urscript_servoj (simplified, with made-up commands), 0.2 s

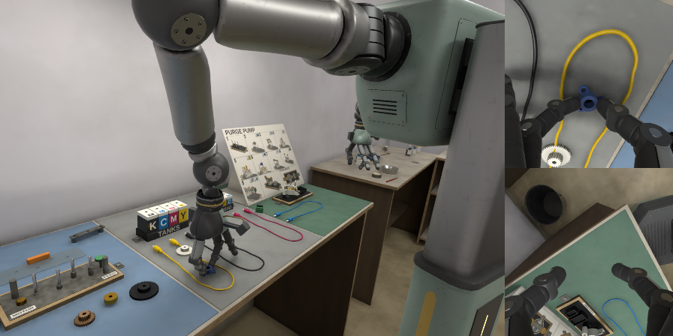R joints 107 56 -124 114 -67 0 -24, 462 -312 148, 1 0 -100, -98 18 -1, 50, tips 0 -35 145, 23 103 129, 0 33 147, -23 101 131. L joints 76 101 -124 126 -46 -24 47, 209 451 20, 1 0 -100, -53 85 -1, 15, tips 0 17 145, 23 -87 141, 0 -16 146, -23 -85 142. Torso joints 827. Base. Camera -362 702 427, 82 -51 -26, -51 -86 7
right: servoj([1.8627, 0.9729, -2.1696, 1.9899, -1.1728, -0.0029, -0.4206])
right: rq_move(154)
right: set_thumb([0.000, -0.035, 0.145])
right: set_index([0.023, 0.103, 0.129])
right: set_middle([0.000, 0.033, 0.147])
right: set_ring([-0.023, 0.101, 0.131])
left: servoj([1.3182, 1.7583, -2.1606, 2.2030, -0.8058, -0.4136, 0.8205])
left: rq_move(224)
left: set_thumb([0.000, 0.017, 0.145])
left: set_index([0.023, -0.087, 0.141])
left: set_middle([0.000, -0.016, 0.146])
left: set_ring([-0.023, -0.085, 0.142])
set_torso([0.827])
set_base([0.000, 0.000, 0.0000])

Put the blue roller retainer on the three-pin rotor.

right: set_ring([-0.023, 0.103, 0.129])
left: rq_move(253)
left: set_thumb([0.000, 0.012, 0.143])
left: set_index([0.023, -0.089, 0.140])
left: set_middle([0.000, -0.007, 0.143])
left: set_ring([-0.023, -0.082, 0.143])
set_base([0.000, 0.000, -0.0001])
